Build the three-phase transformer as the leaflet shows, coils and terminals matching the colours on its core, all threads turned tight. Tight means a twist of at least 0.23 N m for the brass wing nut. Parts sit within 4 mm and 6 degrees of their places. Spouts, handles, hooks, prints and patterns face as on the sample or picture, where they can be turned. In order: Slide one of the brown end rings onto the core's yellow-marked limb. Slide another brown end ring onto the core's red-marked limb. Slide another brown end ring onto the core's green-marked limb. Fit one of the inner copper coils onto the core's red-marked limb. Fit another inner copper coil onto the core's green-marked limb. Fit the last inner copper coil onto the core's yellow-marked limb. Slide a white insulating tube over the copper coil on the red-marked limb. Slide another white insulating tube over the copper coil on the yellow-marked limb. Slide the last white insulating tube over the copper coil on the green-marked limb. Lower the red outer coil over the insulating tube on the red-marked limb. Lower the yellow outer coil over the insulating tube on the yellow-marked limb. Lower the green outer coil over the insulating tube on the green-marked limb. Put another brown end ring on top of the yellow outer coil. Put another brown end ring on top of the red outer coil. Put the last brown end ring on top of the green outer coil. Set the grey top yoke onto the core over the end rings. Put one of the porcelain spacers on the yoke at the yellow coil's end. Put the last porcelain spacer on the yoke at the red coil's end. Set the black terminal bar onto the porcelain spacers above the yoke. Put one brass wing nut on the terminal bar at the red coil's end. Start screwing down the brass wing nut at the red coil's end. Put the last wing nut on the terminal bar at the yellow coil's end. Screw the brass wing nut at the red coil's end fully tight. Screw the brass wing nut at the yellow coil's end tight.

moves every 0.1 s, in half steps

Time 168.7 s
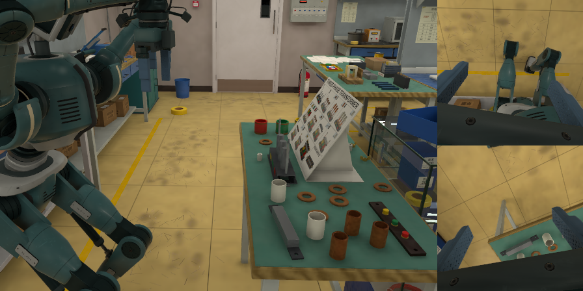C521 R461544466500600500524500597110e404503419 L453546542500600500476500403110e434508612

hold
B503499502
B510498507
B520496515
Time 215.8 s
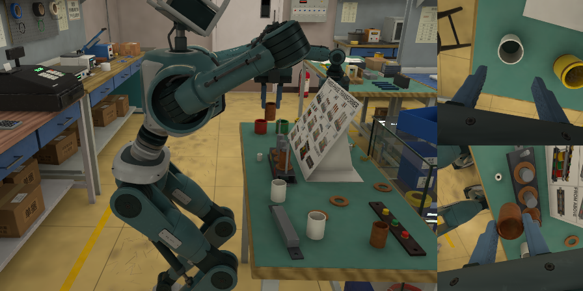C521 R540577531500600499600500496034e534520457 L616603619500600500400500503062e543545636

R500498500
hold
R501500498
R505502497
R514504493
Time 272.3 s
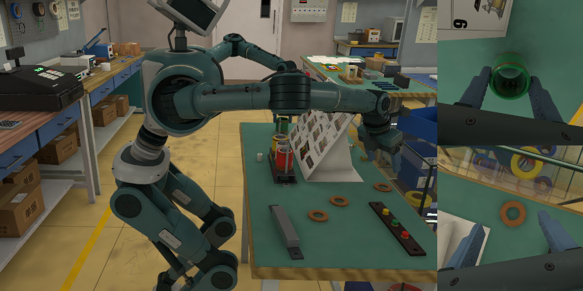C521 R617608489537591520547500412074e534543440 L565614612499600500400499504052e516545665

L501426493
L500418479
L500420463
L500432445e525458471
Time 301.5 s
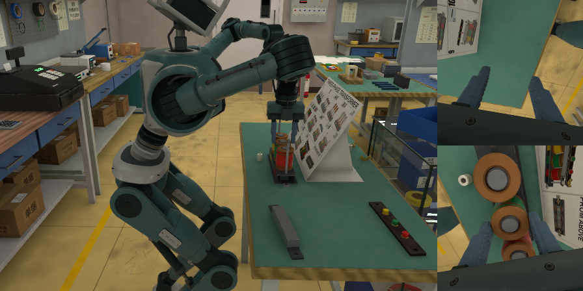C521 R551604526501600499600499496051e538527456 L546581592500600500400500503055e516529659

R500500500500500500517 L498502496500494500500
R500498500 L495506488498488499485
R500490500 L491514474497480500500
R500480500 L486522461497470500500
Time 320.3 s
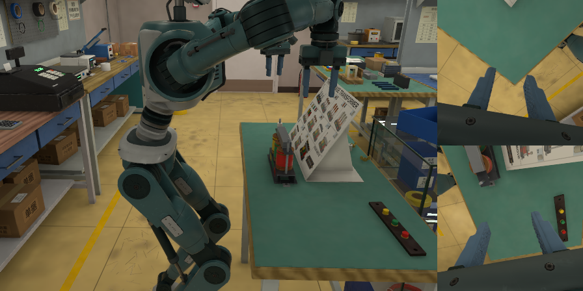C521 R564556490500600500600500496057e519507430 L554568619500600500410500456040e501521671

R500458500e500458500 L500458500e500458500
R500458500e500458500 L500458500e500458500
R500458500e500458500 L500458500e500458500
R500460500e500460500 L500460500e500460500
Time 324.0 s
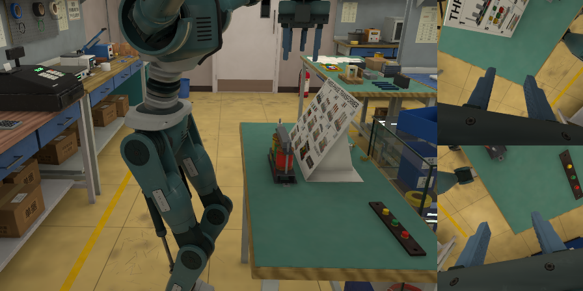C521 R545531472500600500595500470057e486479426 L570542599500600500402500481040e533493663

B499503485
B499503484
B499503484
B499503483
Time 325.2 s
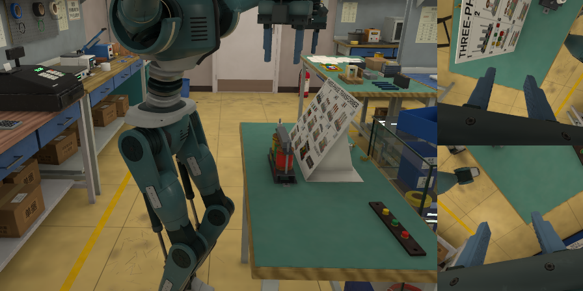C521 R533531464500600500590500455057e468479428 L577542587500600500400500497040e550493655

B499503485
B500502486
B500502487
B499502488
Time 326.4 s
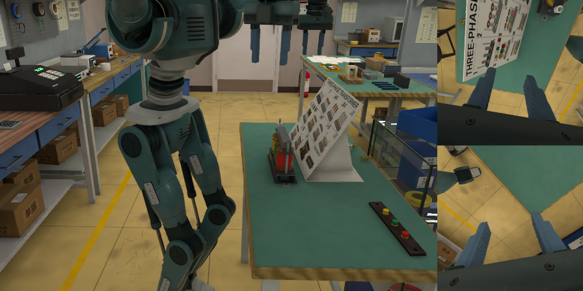C521 R526531461500600500585500448057e457479430 L580542579500600500400500505040e559493650

hold
hold
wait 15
B500500499
B500500496
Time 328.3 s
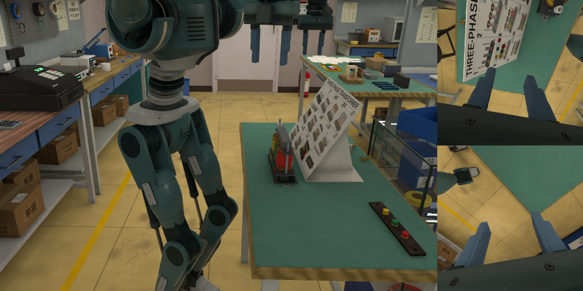C521 R525531461500600500585500448057e457479430 L580542579500600500400500505040e559493650

B500500494
hold
hold
hold
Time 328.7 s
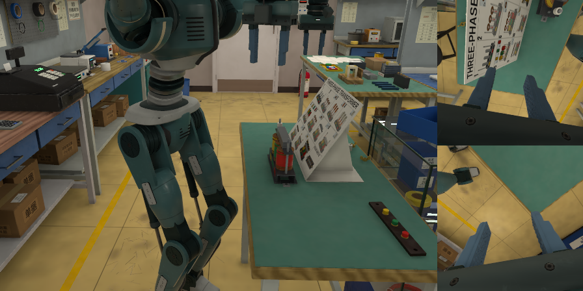C521 R524531460500600500585500447057e456479430 L580542577500600500400500506040e560493649

hold
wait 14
B499500497
B495502484
B490504466
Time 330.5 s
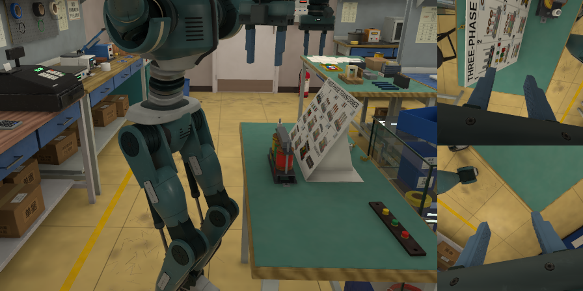C521 R521531459500600500583500444057e453479431 L580542575499600500400499510040e561493648

B487505453
B486505450
B488505457
B493503474
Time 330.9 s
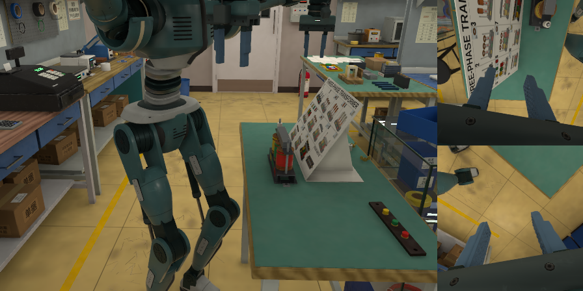C521 R503531457500600500575500433057e432479439 L577542563500600500403500523040e569493638

B498501488
B500500486
B499499471
B499499455
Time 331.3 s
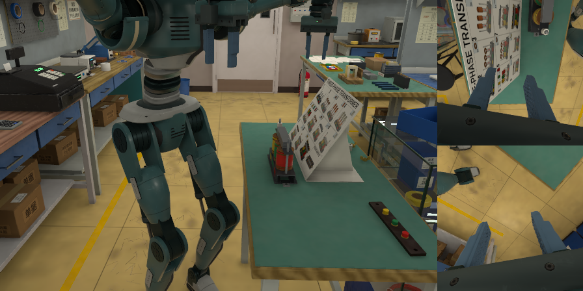C521 R496531455500600500570500428057e424479441 L577542555499600500405499530040e573493631

B498499443
B498500435
B498500433
B498499438
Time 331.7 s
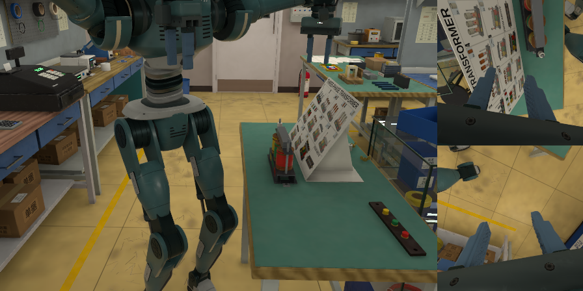C521 R473531450500600500555500416057e401479450 L573542533499600500412499548040e583493609

B498499446
B499500458
B499500473
hold
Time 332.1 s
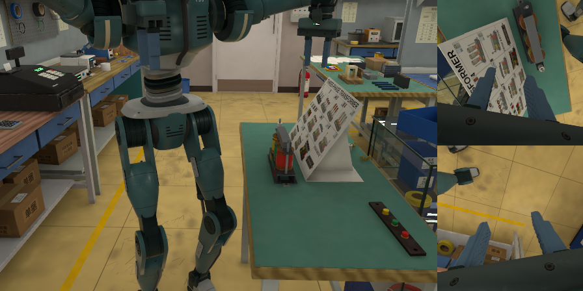C521 R460531449500600500545500411057e386479459 L568542520500600500418499557040e588493592

hold
hold
hold
hold
L502500501
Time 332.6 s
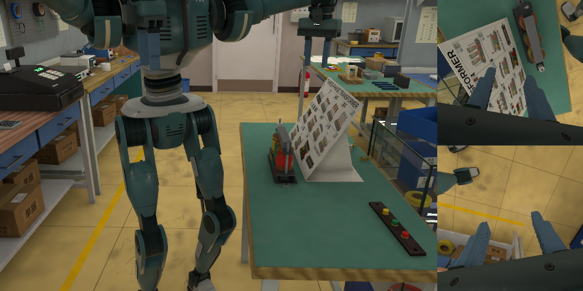C521 R460531449500600500545500411057e386479459 L568542521500600500418500557040e588493592

L506502505500502500500
L515504513500504500500
L530508523500506500500
L544512535500510500500
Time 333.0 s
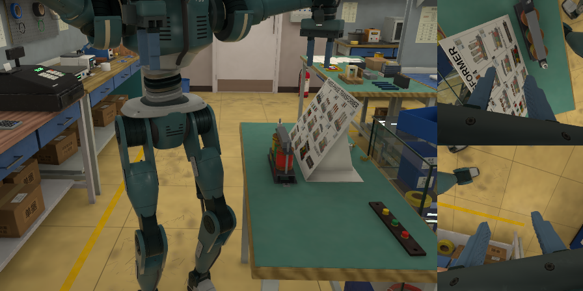C521 R460531449500600500545500411057e386479459 L571543523499600500420500559040e587496596

L560516546500514500500
L573518557500518500500
L580520563500520500500
L582522565500520500500
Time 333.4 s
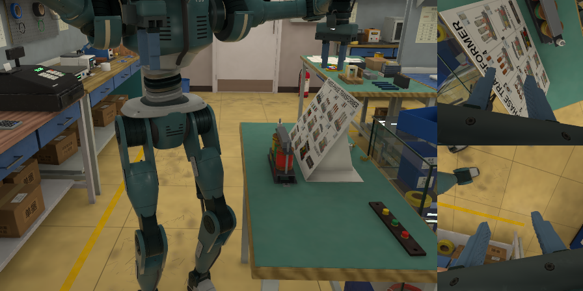C521 R460531449500600500545500411057e386479459 L586547535499600499428500569040e585506608

L582522565500520500500
L582522565500520500500
L582522565500520500500e480534533
L580522563500520500500e484528525
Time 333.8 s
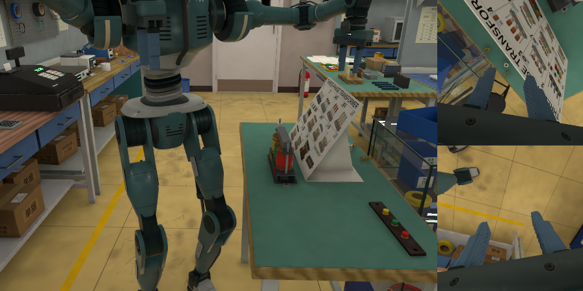C521 R460531449500600500545500411057e386479459 L604552549498600499439500579040e580515618

L577524561500520500500e487520518
L571530555501520498500e491516511
L559540545501516498500
L542550534501510498500
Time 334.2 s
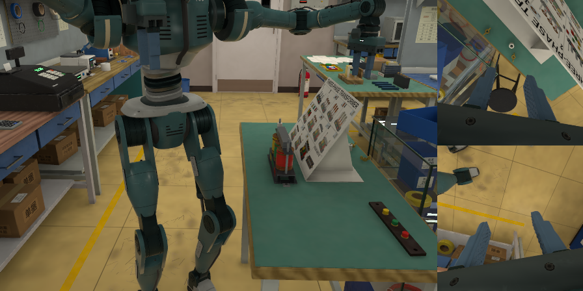C521 R460530449500600500545500411057e386479459 L619559561497600499451500587040e577518621

L524564521501506498500
L512574510498504499500
L503582505498502499500
L497584500e502488501
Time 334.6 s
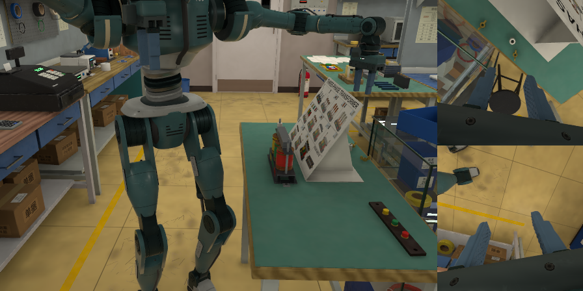C521 R460531449500600500545500411057e386479459 L622576564497600499454500589040e576519622

L494586498e509476492
L494586498e515470486
L496582499e515476479
L496578499e516486475
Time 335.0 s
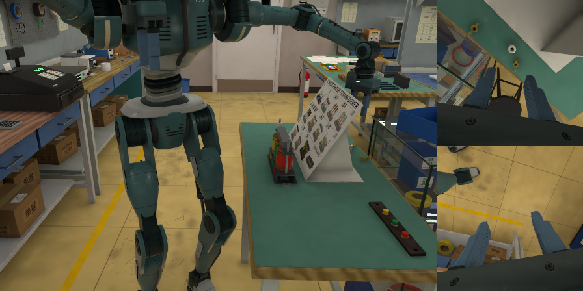C521 R460531449500600500545500411057e386479459 L621594564498600499453500588040e579513619

L497566500e516492475
L494558500e516496475
L494548500
L497538500
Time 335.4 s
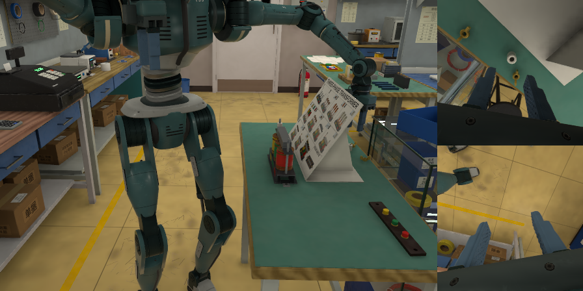C521 R460531449500600500545500411057e386479459 L621607564498600499453500588040e582512613

L500526500
L497516500
L498508499
L500502500
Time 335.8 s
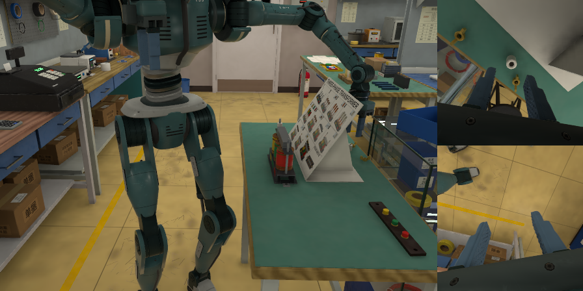C521 R460531449500600500545500411057e386479459 L620611564498600499453500588040e583512611

hold
hold
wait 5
L500506500
L499512502
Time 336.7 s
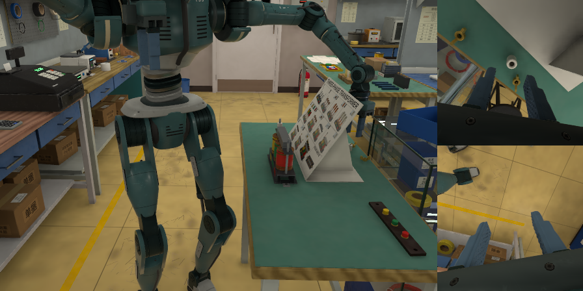C521 R460531449500600500545500411057e386479459 L621612564498600499453500588040e584512611

L494524500
L493534499
L496538499e505508478
L497534500e504510480
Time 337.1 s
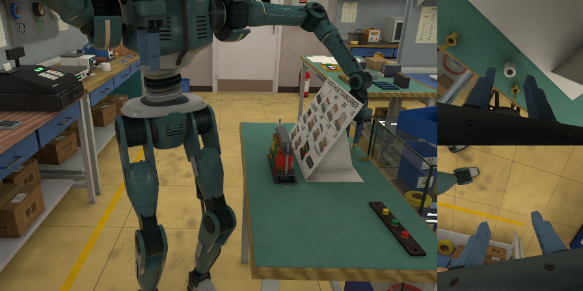C521 R460531449500600500545500411057e386479459 L620618564498600499453500588040e585513607

L497530500e504512483
L498526499
L500518497
L500510500
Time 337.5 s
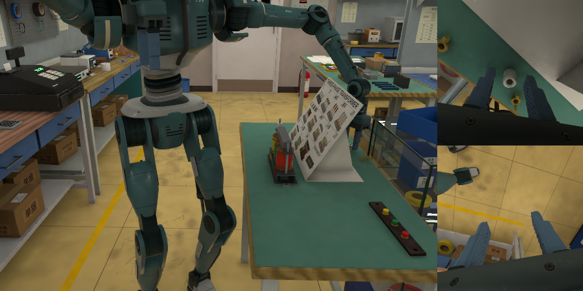C521 R460531449500600500545500411057e386479459 L619624564498600499453500588040e586515603

hold
hold
L500500500500500500473
hold
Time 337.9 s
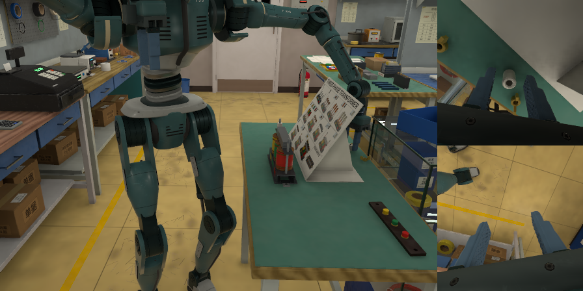C521 R460531449500600500545500411057e386479459 L619624564498600499453500588037e586515603

hold
hold
hold
hold
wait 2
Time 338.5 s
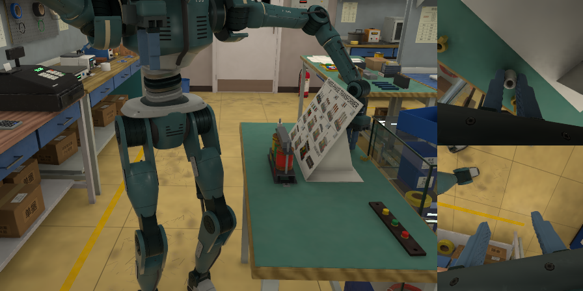C521 R460531449500600500545500411057e386479459 L619624564498600499453500588017e586515603

L503490500
L503474500
L504450501
L506430502
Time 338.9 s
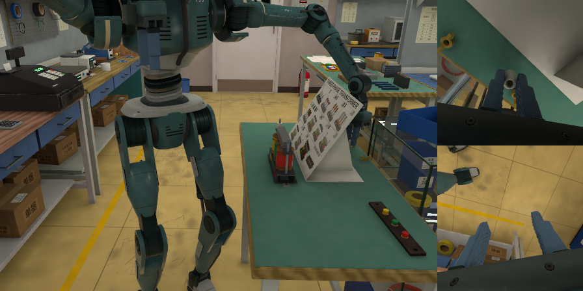C521 R460531449500600500545500411057e386479459 L620618564498600499453500588017e585514607

L507416501
L507406501
L506398500
L504392498
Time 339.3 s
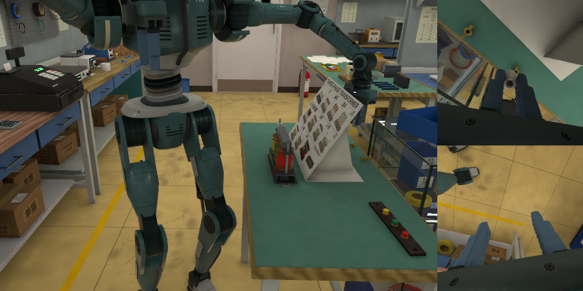C521 R460531449500600500545500411057e386479459 L621598564498600499453500588017e580511617

L503390497
L500392497
L491398489502496501500
L480404480500490503500
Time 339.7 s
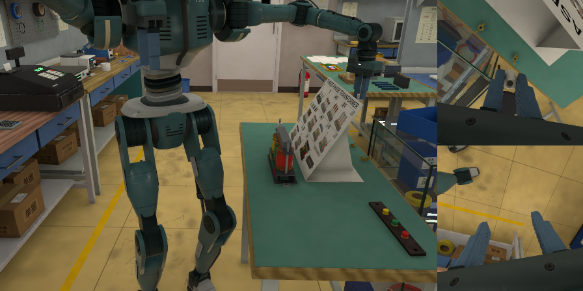C521 R460531449500600500545500411057e386479459 L621575564498600499452500588017e577510623

L464418469499484502500e498504499
L447430457500480500500e502504494
L432448447500474500500e509500487
L424466441500470503500e513498479
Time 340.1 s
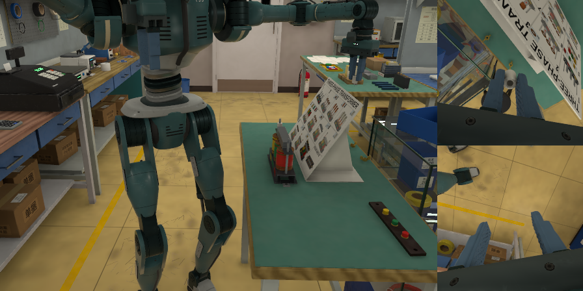C521 R460530449500600500545500411057e386479459 L610559555499600498439501580017e577510622

L418482435500466503500
L418494430500464500500
L415506430500464500500
L416512429499464502500
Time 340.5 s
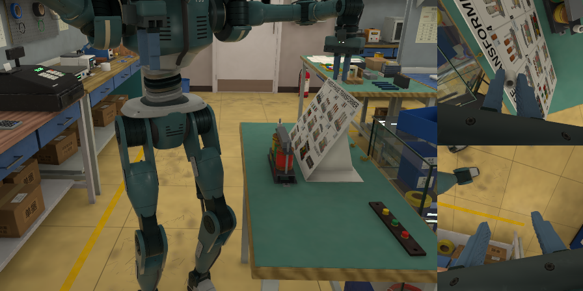C521 R460531449500600500545500411057e386479459 L592557540499600499421500561017e582509614

L418522430499466502500
L422530431499468502500
L425538431500468500500e522496424
L426546429500470500500e520496415
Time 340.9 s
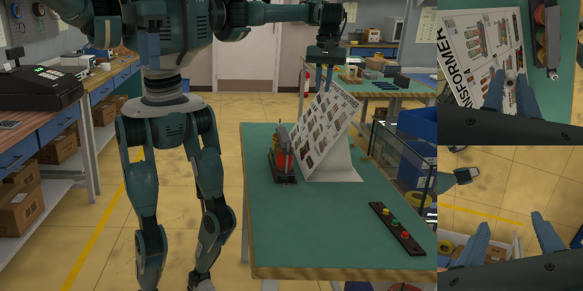C521 R460530449500600500545500411057e386479459 L575563525499600499408500540017e588509599

L429552432499470502500e519502411
L431554433499472502500e511510407
L434554433498472499500e504514403
L437552435498474499500e497516402
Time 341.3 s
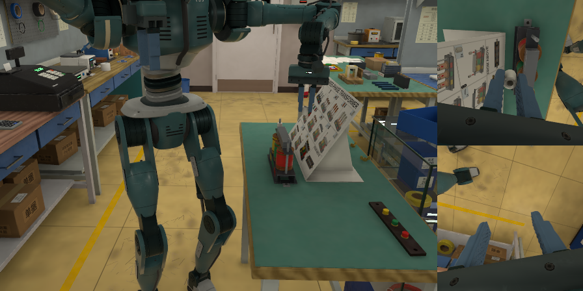C521 R460531449500600500545500411057e386479459 L560575510500600499402500519017e590510578

L446544446499478502500
L457534458499482502500
L469522471500486500500
L482514482500492500500
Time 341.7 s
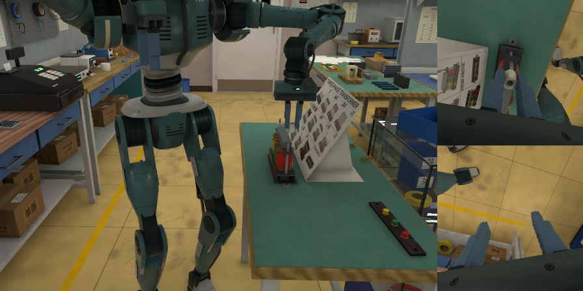C521 R460531449500600500545500411057e386479459 L551582500500600499400500505017e589514563

L494506492
L498500499
hold
hold
L502502504
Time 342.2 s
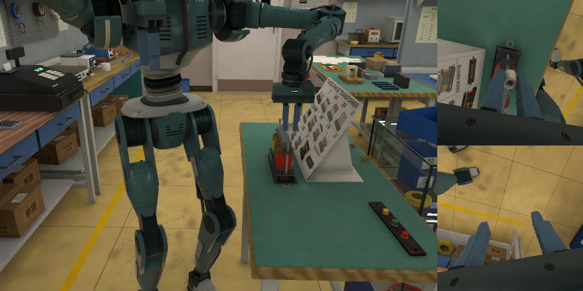C521 R460531449500600500545500411057e386479459 L550583499500600499400500504017e588514561

L501506508
L502510513
L501514514
L501516511
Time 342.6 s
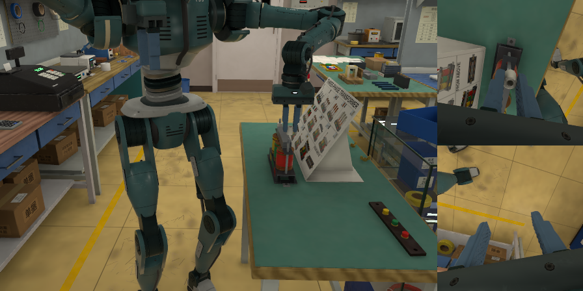C521 R460531449500600500545500411057e386479459 L550585502500600499400500504017e589515564

L502514507
L502514504
L500514503
L500518500
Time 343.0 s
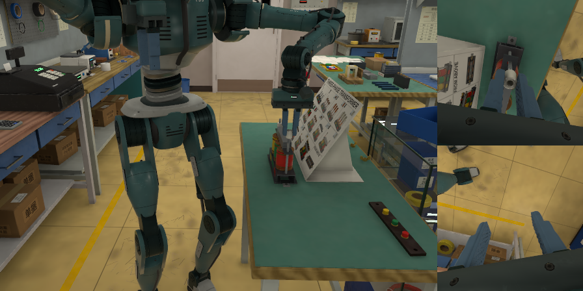C521 R460531449500600500545500411057e386479459 L550588503500600499400500504017e589516564

L500520500
L500526500
L498530499
L500530500
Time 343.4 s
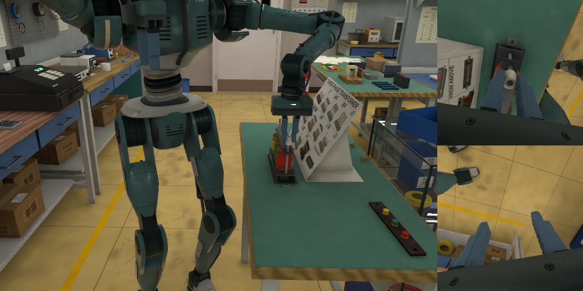C521 R460531449500600500545500411057e386479459 L550594503500600499400500504017e588519563

L500526500
L500520500
L500512500
hold
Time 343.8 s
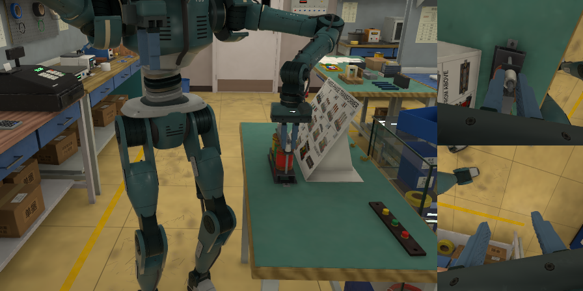C521 R460531449500600500545500411057e386479459 L550598502500600499400500504017e588521563

hold
hold
L500500500501500498517
hold
L500500500500500500500
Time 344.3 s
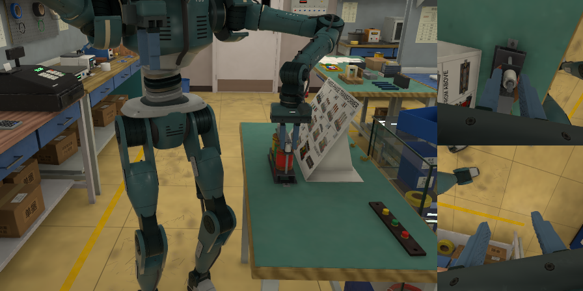C521 R460531449500600500545500411057e386479459 L550599502501600499400501504028e588521562

hold
hold
hold
L500494500
L500486500
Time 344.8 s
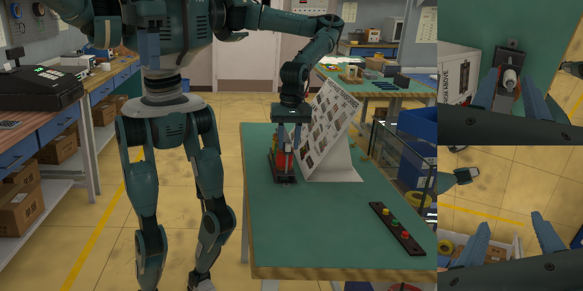C521 R460531449500600500545500411057e386479459 L550598502501600499400501504034e588521563

L502468501e505480507
L504446501500498500500e507470511
L513428506500494500500
L525420514502492501500
